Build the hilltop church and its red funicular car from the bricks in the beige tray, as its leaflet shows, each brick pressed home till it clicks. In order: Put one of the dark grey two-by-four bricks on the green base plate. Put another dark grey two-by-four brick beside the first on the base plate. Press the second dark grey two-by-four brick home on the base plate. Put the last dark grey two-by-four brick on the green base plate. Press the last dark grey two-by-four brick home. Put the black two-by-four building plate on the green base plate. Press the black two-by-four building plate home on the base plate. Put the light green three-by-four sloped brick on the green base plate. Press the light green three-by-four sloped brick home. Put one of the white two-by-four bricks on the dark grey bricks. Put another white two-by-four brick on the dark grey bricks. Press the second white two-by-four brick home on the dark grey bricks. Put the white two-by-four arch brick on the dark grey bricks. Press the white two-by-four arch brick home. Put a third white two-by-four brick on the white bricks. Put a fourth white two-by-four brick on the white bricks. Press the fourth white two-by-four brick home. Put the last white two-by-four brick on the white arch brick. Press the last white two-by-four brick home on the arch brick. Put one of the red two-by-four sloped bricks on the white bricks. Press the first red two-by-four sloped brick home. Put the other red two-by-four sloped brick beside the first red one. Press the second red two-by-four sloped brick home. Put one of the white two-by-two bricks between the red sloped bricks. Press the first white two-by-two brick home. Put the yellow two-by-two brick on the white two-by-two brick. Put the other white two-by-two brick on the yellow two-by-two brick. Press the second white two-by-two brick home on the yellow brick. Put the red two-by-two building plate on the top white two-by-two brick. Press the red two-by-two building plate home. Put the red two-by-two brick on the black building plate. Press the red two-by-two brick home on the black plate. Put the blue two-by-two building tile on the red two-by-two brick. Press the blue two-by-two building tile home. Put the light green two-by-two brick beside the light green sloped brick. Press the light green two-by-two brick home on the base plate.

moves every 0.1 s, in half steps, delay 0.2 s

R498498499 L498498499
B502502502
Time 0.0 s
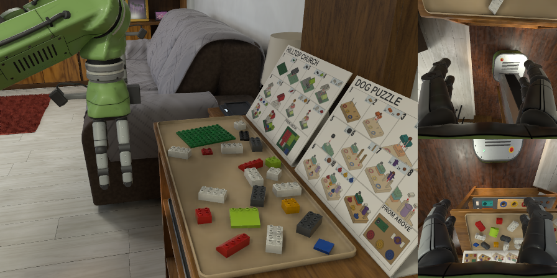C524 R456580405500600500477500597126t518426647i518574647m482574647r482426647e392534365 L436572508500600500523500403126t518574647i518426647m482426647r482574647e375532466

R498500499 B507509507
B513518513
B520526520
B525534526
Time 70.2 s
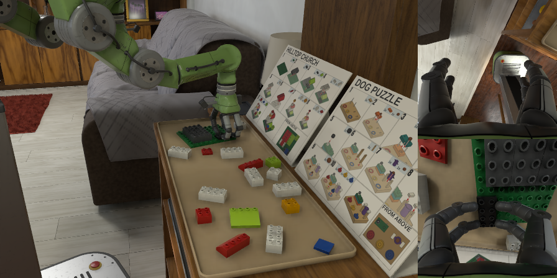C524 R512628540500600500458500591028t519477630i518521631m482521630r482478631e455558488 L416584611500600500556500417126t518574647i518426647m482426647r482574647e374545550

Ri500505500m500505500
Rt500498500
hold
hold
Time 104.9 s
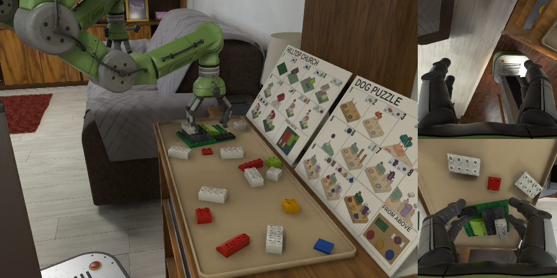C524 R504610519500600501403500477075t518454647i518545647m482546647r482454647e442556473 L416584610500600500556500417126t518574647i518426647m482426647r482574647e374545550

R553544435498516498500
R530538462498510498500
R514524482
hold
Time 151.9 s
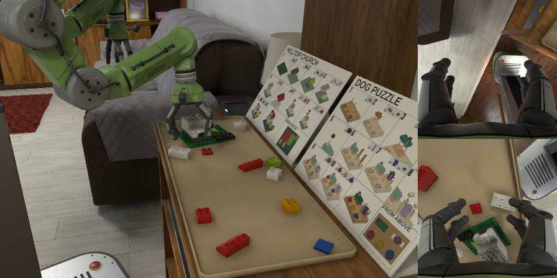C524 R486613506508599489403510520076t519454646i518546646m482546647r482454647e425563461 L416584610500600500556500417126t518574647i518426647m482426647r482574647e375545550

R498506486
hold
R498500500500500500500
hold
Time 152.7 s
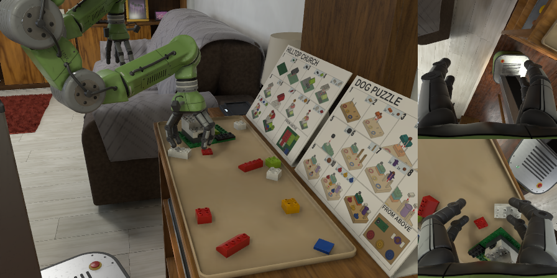C524 R486617502506599486406510533076t519454646i518546646m482546647r482454647e425564460 L416584611500600500556500417126t518574647i518426647m482426647r482574647e375545550

R500512500
R506504496500500498500
R514504492
R528504488
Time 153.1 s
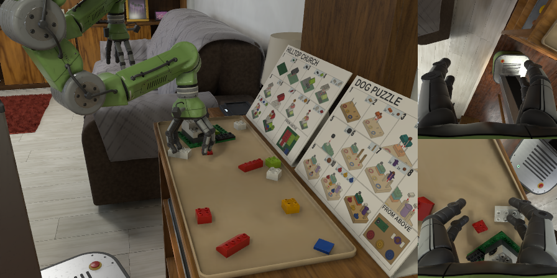C524 R486620502506599487406510533076t519454646i518546646m482548646r482454647e425564460 L416584610500600500556500417126t518574647i518426647m482426647r482574647e375545550

R538504484m500496501
R544504482m500492501
R546502480m500487501
R536502484m500485501
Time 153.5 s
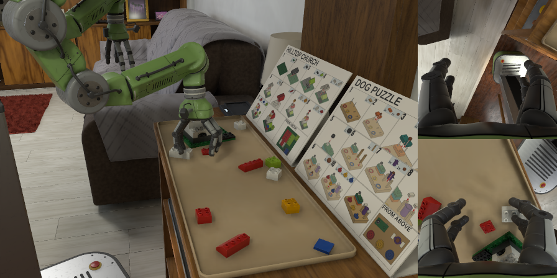C524 R493620500505599487406509533075t519455646i518546646m482556646r482454647e428564462 L416584611500600500556500417126t518574647i518426647m482426647r482574647e374545550

R524502490m500486501
R512492494m500485501
R500482498m500489501
R496472500m500495500
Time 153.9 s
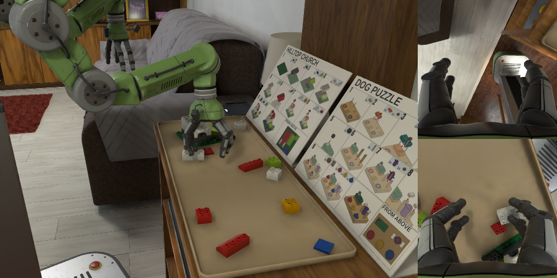C524 R499619497506599487406510533075t519455646i518546646m482541647r482454647e431564464 L416584611500600500556500417126t518574647i518426647m482426647r482574647e375545550

R496470498m500504500
R498480498m500507500
hold
hold
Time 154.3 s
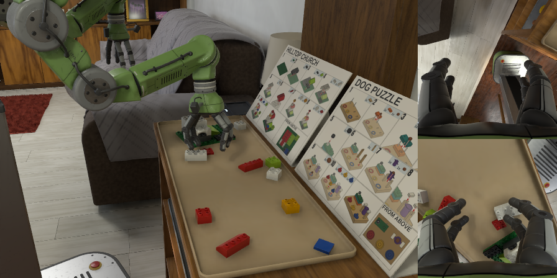C524 R498614497506599486406511533076t519454646i518546646m482542647r482454647e430563464 L416584610500600500556500417126t518574647i518426647m482426647r482574647e374545550

Rm500502500
R498500500
R490500500504492502500
R480500502508480504500
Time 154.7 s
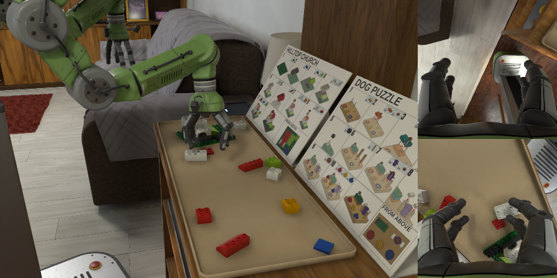C524 R498614498506599486406511533076t519454646i518546646m482546647r482454647e431563464 L416584611500600500556500417126t518574647i518426647m482426647r482574647e374545550

R468508506512464508500
R458518510514454512500
R464524508512462510500
R476526504510476506500
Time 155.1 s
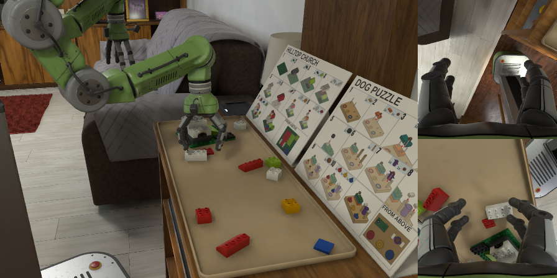C524 R492617500503600495401503510076t519454646i518546646m482546647r482454647e426563461 L416584610500600500556500417126t518574647i518426647m482426647r482574647e374545550

R488516502506488504500
R496504500502496502500
hold
hold
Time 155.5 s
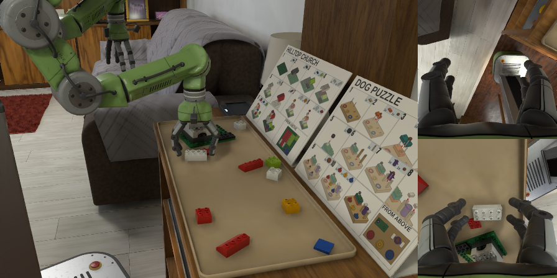C524 R489620501500600500400500498076t519454646i518546646m482546647r482454647e424564460 L416584611500600500556500417126t518574647i518426647m482426647r482574647e375545550

R498508498
R498516498
R498518498
R498514500
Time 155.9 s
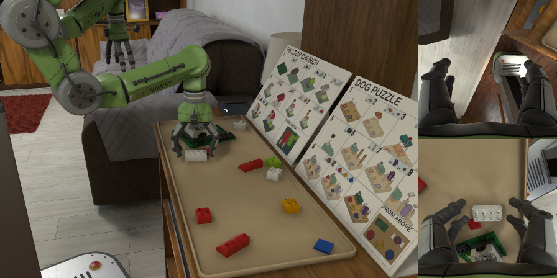C524 R489622500500600500400500498076t519454646i518546646m482546647r482454647e424564459 L416584610500600500556500417126t518574647i518426647m482426647r482574647e374545550

R500508500
R500504498
R498502498
hold
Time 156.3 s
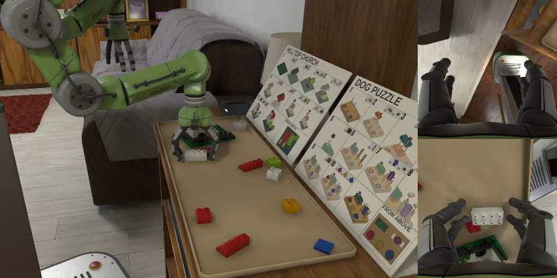C524 R489624501500600500400500498076t519454646i518546646m482546647r482454647e424565459 L416584611500600500556500417126t518574647i518426647m482426647r482574647e375545550

hold
hold
Rm500490500r500510500
hold
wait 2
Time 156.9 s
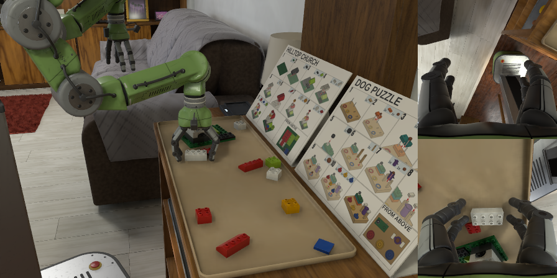C524 R489625501500600500400500498076t519454646i518546646m482541647r482459647e424565459 L416584611500600500556500417126t518574647i518426647m482426647r482574647e375545550

Rm500495499r500505499
Rm500493498r500508499
Rm500491498r500510499
Rm500489498r500511499
Rm500488499r500513499
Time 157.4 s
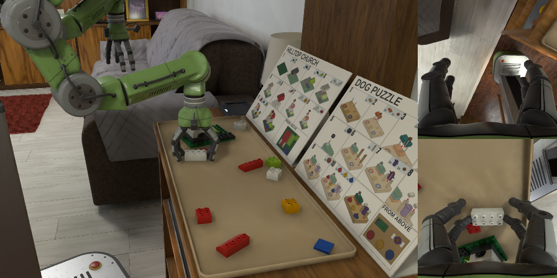C524 R489624501500600500400500498076t519454646i518546646m482538646r482462647e424565459 L416584611500600500556500417126t518574647i518426647m482426647r482574647e375545550

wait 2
R498486498
R500468502500498500500
R502448520500492500500
R506434542500482500500
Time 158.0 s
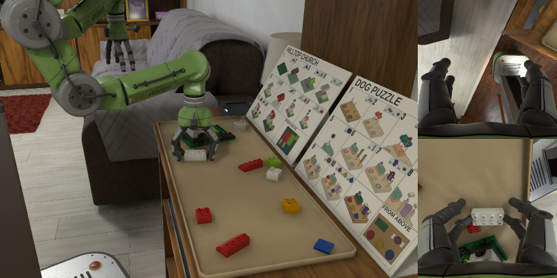C524 R489622500500600500400500498076t519454646i518546646m482538647r482463647e424564460 L416584610500600500556500417126t518574647i518426647m482426647r482574647e374545550

R513446574500468498500
R517466600500458498500
R517482600500460500500
R515494584500466500500
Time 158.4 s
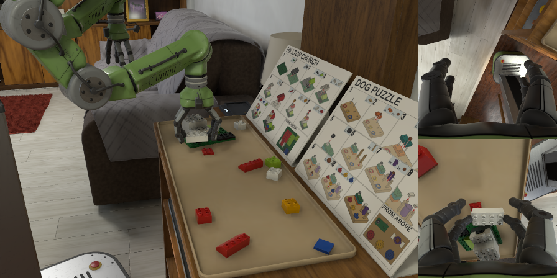C524 R491611513501600500402501480076t519454646i518546646m482538647r482463647e433561467 L416584610500600500556500417126t518574647i518426647m482426647r482574647e375545550

R509504554502476500500
R502508524502488500500
R500506506
hold
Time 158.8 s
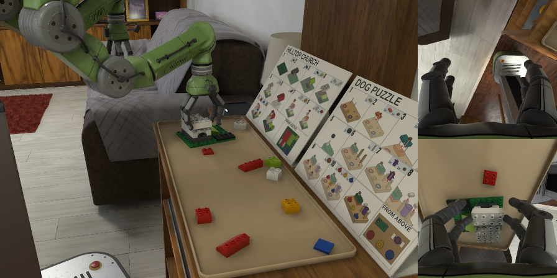C524 R494610529501600499409500458076t519454646i518546646m482538647r482463647e439559475 L416584611500600500556500417126t518574647i518426647m482426647r482574647e374545550

hold
hold
hold
hold
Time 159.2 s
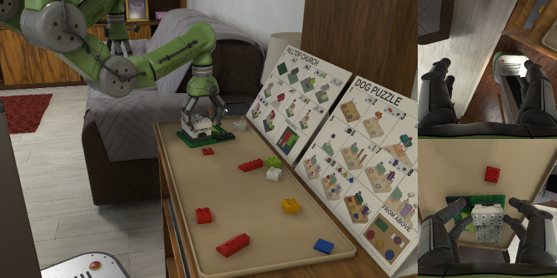C524 R494611529501600500409501458076t519454646i518546646m482538647r482463647e440559475 L416584610500600500556500417126t518574647i518426647m482426647r482574647e374545550

R496502500
R496502502
R496502502
R498504502
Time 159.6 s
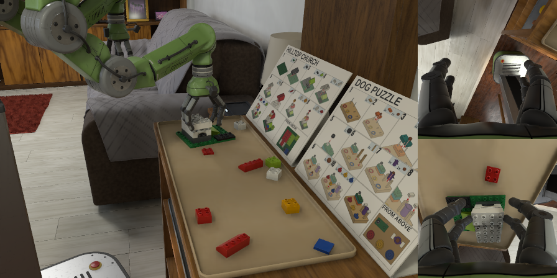C524 R494611530501600500409501458076t519454646i518546646m482538647r482463647e440560476 L416584611500600500556500417126t518574647i518426647m482426647r482574647e374545550

R498504500
R498504500
R498504498
R498502498
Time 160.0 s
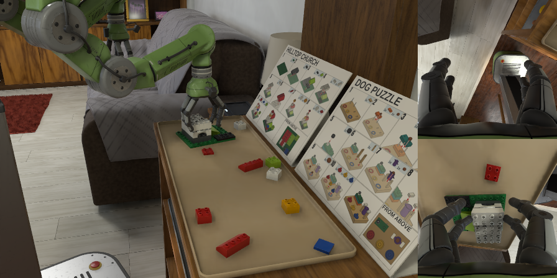C524 R494612530501600500409501458076t519454646i518546646m482538647r482463647e440560476 L416584611500600500556500417126t518574647i518426647m482426647r482574647e374545550

hold
R500502498
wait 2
Rm500513500r500485500
Rm500515500
Rm500515500r500485500
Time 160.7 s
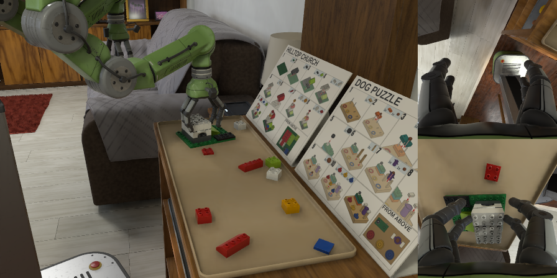C524 R494613530501600500409501458076t519454646i518546646m482538647r482463647e440560476 L416584611500600500556500417126t518574647i518426647m482426647r482574647e374545550

Rm500505499r500494499
Rm500498500r500501499
Rm500496500r500504500
hold
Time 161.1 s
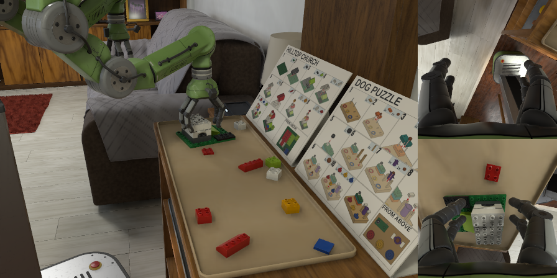C524 R494613530501600500409501458075t519455646i518546646m482551646r482449647e440560476 L416584611500600500556500417126t518574647i518426647m482426647r482574647e374545550

Rm500498500
Rr500501500
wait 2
R500486498502510498500
R504472496502524498500
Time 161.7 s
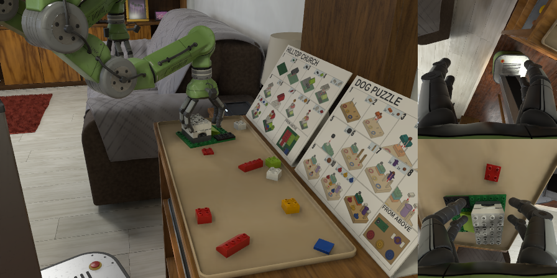C524 R494613530501600500409501458076t519454646i518546646m482548647r482452647e440560476 L416584611500600500556500417126t518574647i518426647m482426647r482574647e374545550

R510464494500546496500
R514464492500568496500
R516476492500578496500
R518490492500582494500
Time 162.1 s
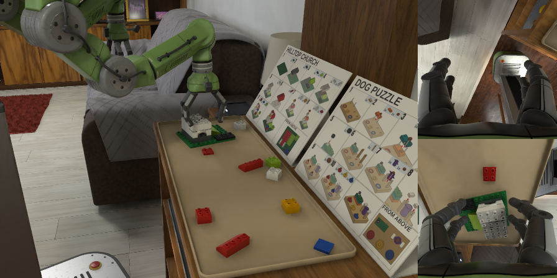C524 R496606529504600500401504490075t519455646i518546646m482548647r482452647e440559476 L416584610500600500556500417126t518574647i518426647m482426647r482574647e374545550

R516498492498580494500
R514500492498574494500
R512506494498554496500
R508510496500532498500
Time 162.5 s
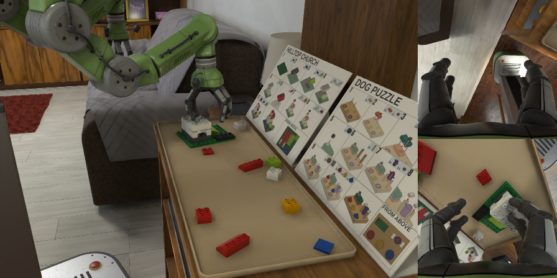C524 R500605528507600496413508549075t519455646i518546646m482548647r482452647e442560477 L416584611500600500556500417126t518574647i518426647m482426647r482574647e374545550

R502512498500516498500
R500516498
R500524496
R502534494
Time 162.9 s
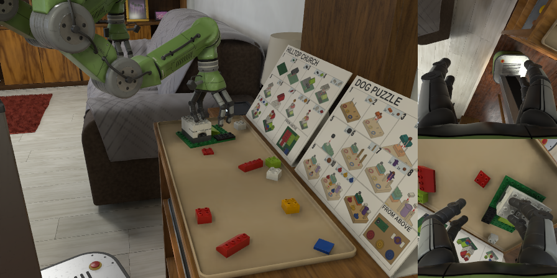C524 R501608527507600494422509562075t519455646i518546646m482548647r482452647e442561478 L416584611500600500556500417126t518574647i518426647m482426647r482574647e374545550

R502540494
R504546492
R504544490m500501501
R502536490
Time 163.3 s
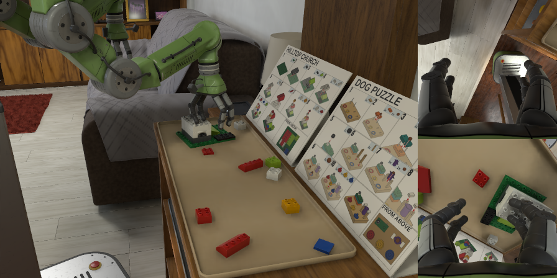C524 R501610528505600498421505561076t519454646i518546642m482548646r482452647e443561478 L415584610500600500556500417126t518574647i518426647m482426647r482574647e374545550

R498508494m500499502
R496480496m500498502
R494478498
R496484498m500498498
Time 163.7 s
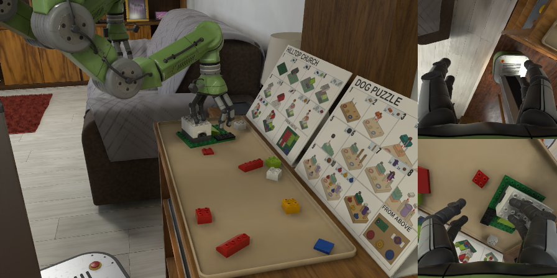C524 R501609527505600496422506562076t519454646i518546646m482548648r482452647e443561478 L416584611500600500556500417126t518574647i518426647m482426647r482574647e375546550

Rm500500498
Rm500501499
R498498498500500500500
R500500500
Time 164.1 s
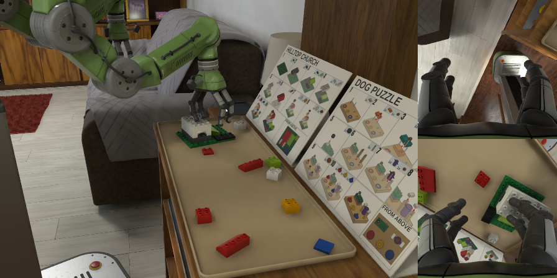C524 R501607527507600495422509562076t519454646i518546646m482547646r482452647e442561478 L416584610500600500556500417126t518574647i518426647m482426647r482574647e374545550

R502494492500504500500m500499500r500502500
R502482474500510500500
R501480444502522500500
R503486412502536502500
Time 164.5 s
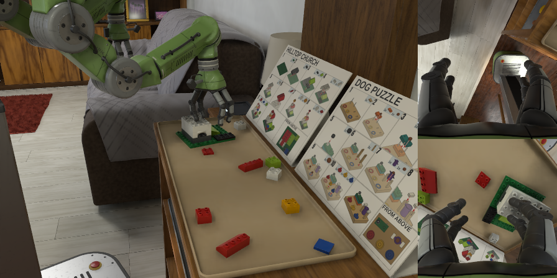C524 R501604523507600494425509566076t519454646i518546646m482547647r482453647e442560477 L416584611500600500556500417126t518574647i518426647m482426647r482574647e374545550

R505496388500548502500
R509504374500554502500
R509508368502556502500
R509512368502556502500
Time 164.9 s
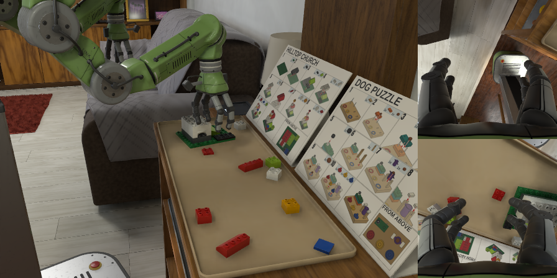C524 R502604502504600495449507586076t519454646i518546646m482547647r482454647e436562467 L416584610500600500556500417126t518574647i518426647m482426647r482574647e374545550

R507516368500558502500
R507520366500558500500
R507522366500558500500
R507526366500556500500
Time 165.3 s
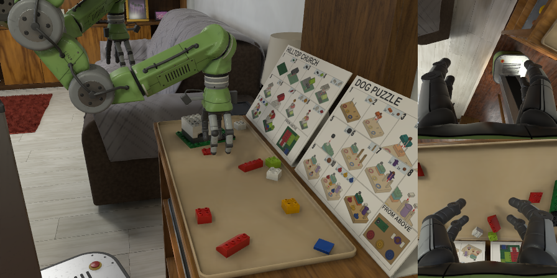C524 R504607473501600496490504599076t519454646i518546646m482547647r482454647e430564461 L416584610500600500556500417126t518574647i518426647m482426647r482574647e374545550

R507528366500556500500
R507528366500558500500
R507528368500558498500
R507526366500556498500
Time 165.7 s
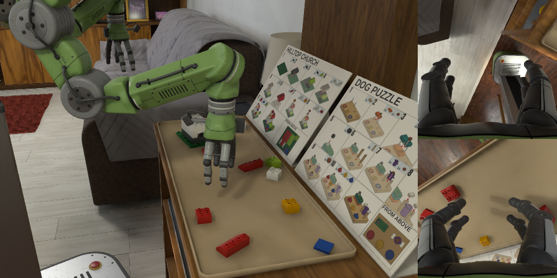C524 R505613444499600499533502594076t519454646i518546646m482547647r482454647e432566458 L416584610500600500556500417126t518574647i518426647m482426647r482574647e375545550

R507522372500554498500
R507518382498550498500
R503514404498540498500
R501510438498526498500
